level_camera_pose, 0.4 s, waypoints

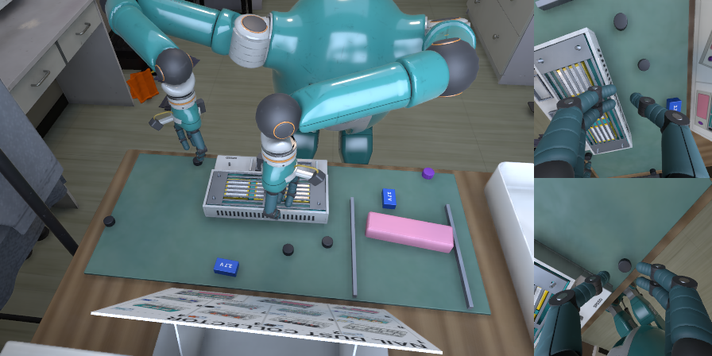R -201 658 662, 0 100 0, -56 0 83, 36, tips 0 -27 146, 12 26 146, -12 26 146. L 6 620 454, 0 100 0, -42 0 -91, 19, tips 0 19 145, 12 -17 146, -12 -18 147. Base. Camera 1519, -3 76 65, 100 3 0
R450665415500600500444500583036t500500500i500500500m500500500 L501655364500600500458500409019t500500500i500500500m500500500 B500500500

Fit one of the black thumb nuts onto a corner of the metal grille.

R450665416500600500444500583036 L504657355500600500514500401018i500501500
